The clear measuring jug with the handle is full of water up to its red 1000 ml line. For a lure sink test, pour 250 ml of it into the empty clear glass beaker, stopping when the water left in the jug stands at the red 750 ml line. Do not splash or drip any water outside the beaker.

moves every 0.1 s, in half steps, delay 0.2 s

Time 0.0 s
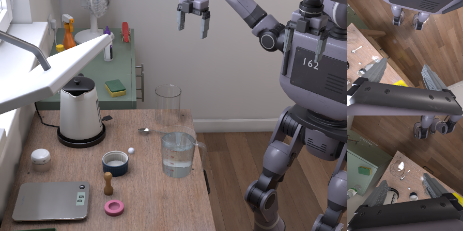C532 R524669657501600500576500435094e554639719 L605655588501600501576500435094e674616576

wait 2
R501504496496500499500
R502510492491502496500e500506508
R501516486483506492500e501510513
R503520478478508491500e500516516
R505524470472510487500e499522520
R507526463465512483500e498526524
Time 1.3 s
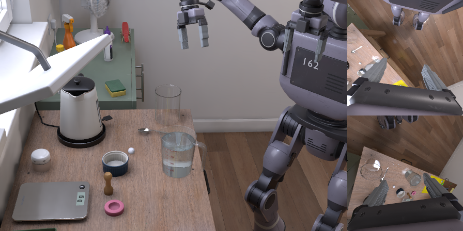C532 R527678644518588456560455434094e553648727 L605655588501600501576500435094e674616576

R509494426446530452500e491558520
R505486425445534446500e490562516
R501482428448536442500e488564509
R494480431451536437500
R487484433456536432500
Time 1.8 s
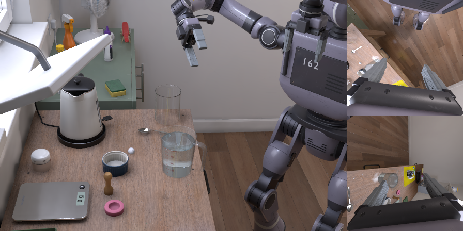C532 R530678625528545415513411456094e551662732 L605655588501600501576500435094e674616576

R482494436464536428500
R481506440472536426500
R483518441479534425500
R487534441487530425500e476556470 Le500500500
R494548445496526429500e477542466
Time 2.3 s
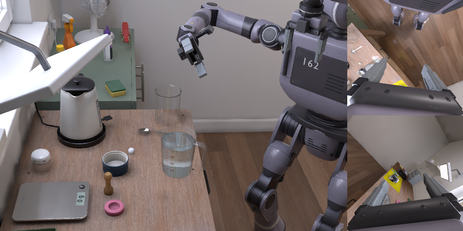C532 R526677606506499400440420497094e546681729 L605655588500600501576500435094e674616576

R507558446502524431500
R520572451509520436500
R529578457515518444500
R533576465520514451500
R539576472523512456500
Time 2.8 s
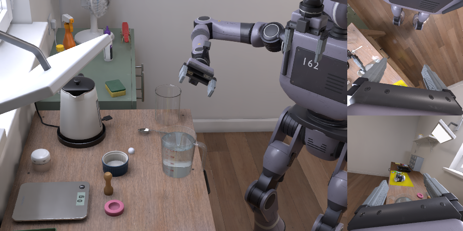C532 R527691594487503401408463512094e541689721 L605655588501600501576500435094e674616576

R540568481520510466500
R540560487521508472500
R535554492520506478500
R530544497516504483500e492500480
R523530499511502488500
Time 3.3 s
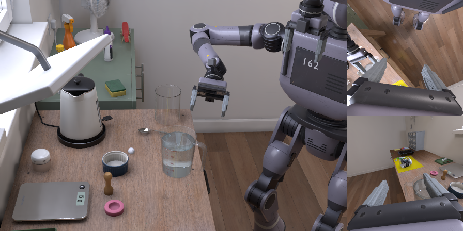C532 R538710588482527406402494517094e537693712 L605655588501600501576500435094e674616576

R515516499508502494500
R506510499
hold
hold
R502506499500500500460
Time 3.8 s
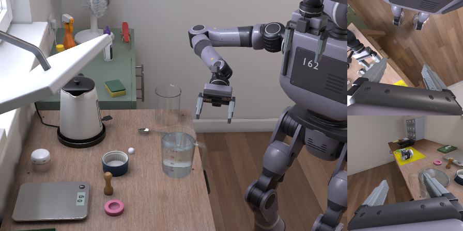C532 R542716588482536408402500519094e536694709 L605655588501600501576500435094e674616576

R505512497500500500460
R507522496498502500460
R508530494498504500500
R509540490496508501460
R505546487493512503470
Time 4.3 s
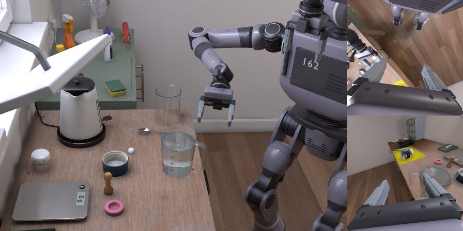C532 R543720587481535408402500521058e536697707 L605655588501600501576500435094e674616576

R501552486491516502500
R495552485491518504500
R491552479491518504500
R486548474491518504500
R482538465491516502500
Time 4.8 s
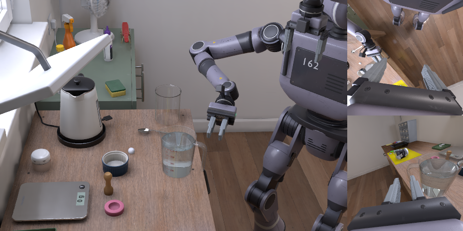C532 R544732583469528409405499533028e538708702 L605655588501600501576500435094e674616576

R478526456493514503500
R476512453496508501500
R478506456498504501500
R479502460
R484502463
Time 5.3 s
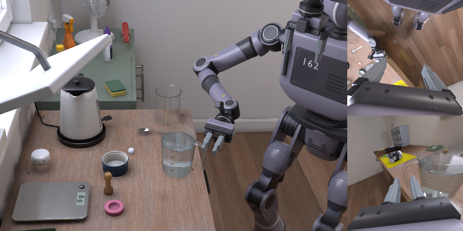C532 R538739573458522412410500543028e543721692 L605655588501600501576500435094e674616577

R484500465
R485500470
R488498474
R492500482
hold
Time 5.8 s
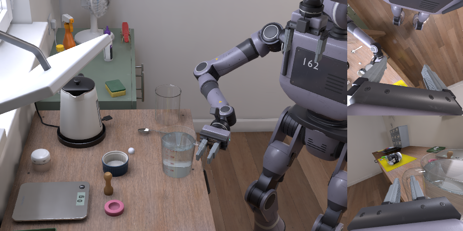C532 R534740564457522412410500544028e543722683 L605655588501600501576500435094e674616576

R499500498
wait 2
R498492500500500500496
R498486501
R498486501
R498490501
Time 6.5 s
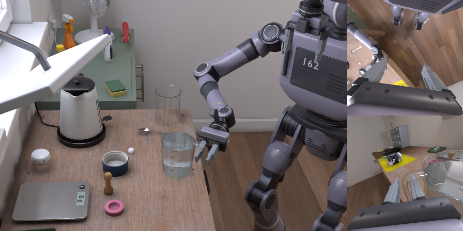C532 R533739562458522412410500543028e543722681 L605655588501600501576500435094e674616576

hold
hold
R500498500500500500476
hold
hold
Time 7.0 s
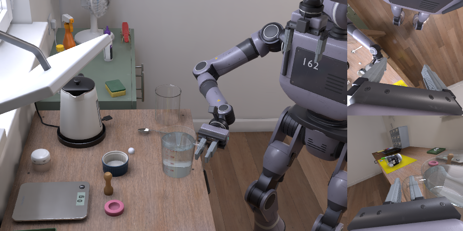C532 R532737562458522412410500543024e542720681 L605655588501600501576500435094e674616576

hold
hold
hold
hold
hold
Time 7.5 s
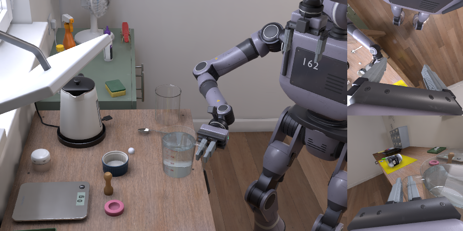C532 R532737562458522412410502543017e542721681 L605655588501600501576500435094e674616576

hold
hold
hold
hold
hold
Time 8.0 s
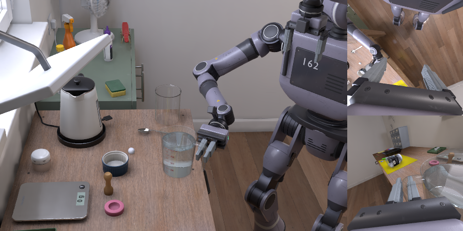C532 R532737562458522412410502543016e542721681 L605655588501600501576500435094e674616576

hold
hold
hold
hold
hold
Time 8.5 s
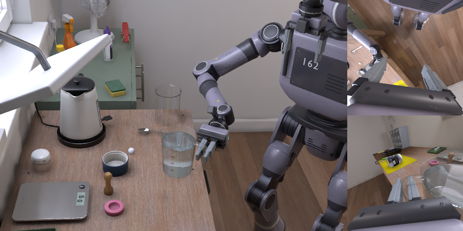C532 R532737562458522412410502543016e542721681 L605655588501600501576500435094e674616576

hold
hold
hold
hold
hold
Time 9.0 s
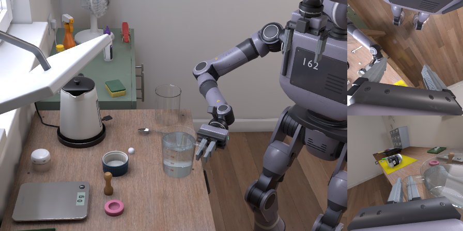C532 R532737562458522412410502543016e542721681 L605655588501600501576500435094e674616576

hold
hold
hold
hold
hold
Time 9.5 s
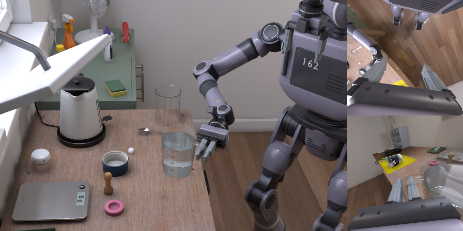C532 R532737562458522412410502543016e542721681 L605655588501600501576500435094e674616576

hold
hold
hold
hold
hold
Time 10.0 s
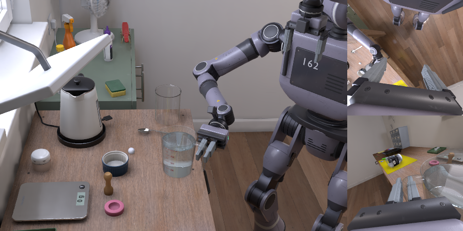C532 R532737562458522412410502543016e542721681 L605655588501600501576500435094e674616576

hold
hold
hold
hold
hold
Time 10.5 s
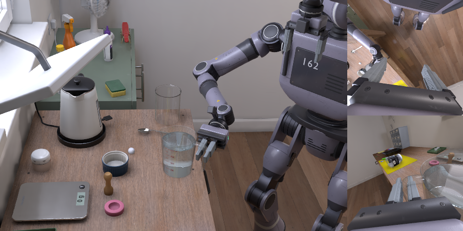C532 R532737562458522412410502543016e542721681 L605655588501600501576500435094e674616576

hold
hold
hold
hold
hold
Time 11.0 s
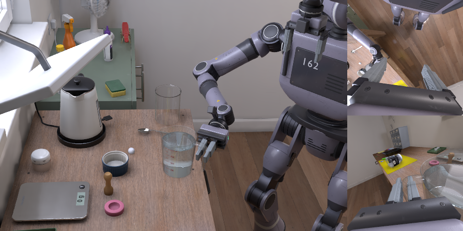C532 R532737562458522412410502543016e542721681 L605655588501600501576500435094e674616576

hold
hold
hold
hold
hold
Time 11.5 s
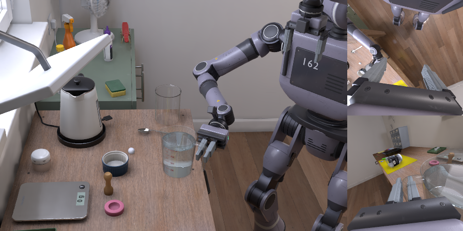C532 R532737562458522412410502543016e542721681 L605655588501600501576500435094e674616576

hold
hold
hold
hold
R502494500
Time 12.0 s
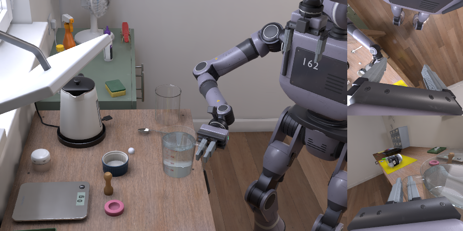C532 R532737562458522412410502543016e542721681 L605655588501600501576500435094e674616576

R502492500
R500486500504500509500
R500482502507500512500
R500478502508500516500
R501474502508500518500
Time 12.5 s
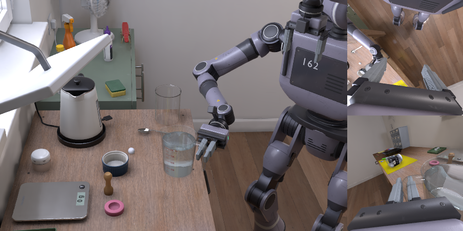C532 R532737562458522412410501543016e542720681 L605655588501600501576500435094e674616576

R501470502507500516500
R500464502505500512500
R501462502506500510500
R502462500506500510500
R502468500506500510500
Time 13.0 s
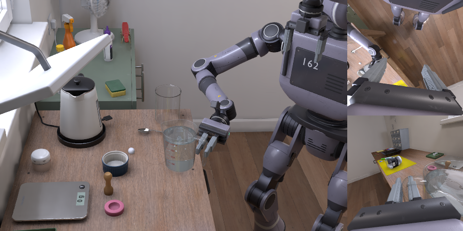C532 R532730562456522413410493543018e539716680 L605655588501600501576500435094e674616576

R502474500
R500478502
R500482502
R500486500
R502492500504500507500
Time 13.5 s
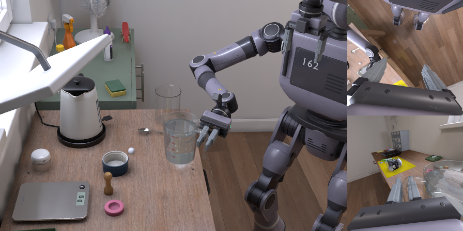C532 R532724562456522413410491543018e538713680 L605655588501600501576500435094e674616576

hold
hold
hold
hold
hold
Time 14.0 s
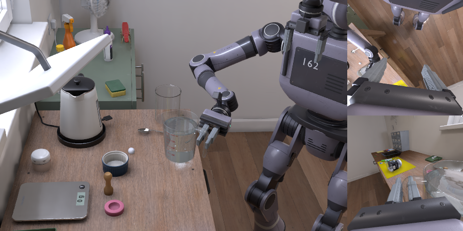C532 R532723562456522413410490543018e538712679 L605655588501600501576500435094e674616576

R501494502
hold
hold
hold
R501488504
